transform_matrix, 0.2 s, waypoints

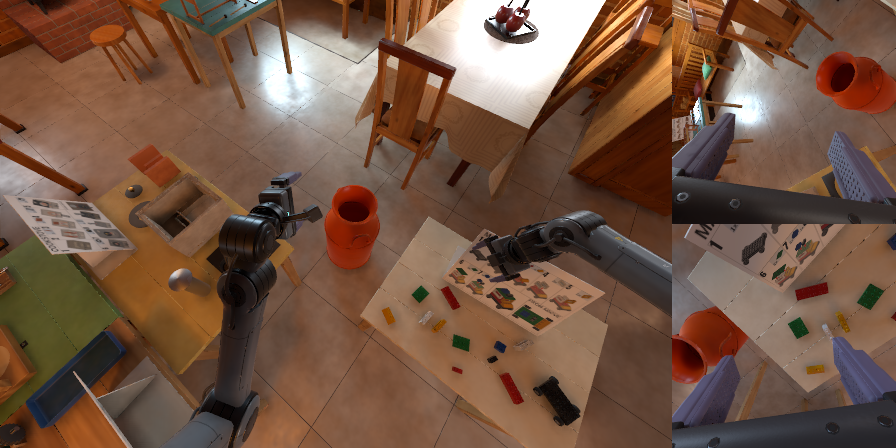R 436 -475 385, 11 1 -99, -95 -28 -10, 94. L 540 74 631, 74 -27 -61, -64 -2 -77, 94. Base. Camera 222 -3 1129, 44 -2 -90, -5 -100 0
right matrix: 0.280 -0.954 0.106 0.436 -0.960 -0.281 0.008 -0.475 0.023 -0.104 -0.994 0.385; gripper: 0.094
left matrix: -0.190 -0.640 0.745 0.540 -0.963 -0.025 -0.267 0.074 0.189 -0.768 -0.612 0.631; gripper: 0.094
base: 0.000 0.000 0.000

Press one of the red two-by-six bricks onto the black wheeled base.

right matrix: 0.339 -0.941 0.019 0.407 -0.941 -0.339 0.004 -0.498 0.003 -0.019 -1.000 0.391
left matrix: -0.190 -0.640 0.745 0.540 -0.964 -0.025 -0.266 0.074 0.189 -0.768 -0.612 0.631
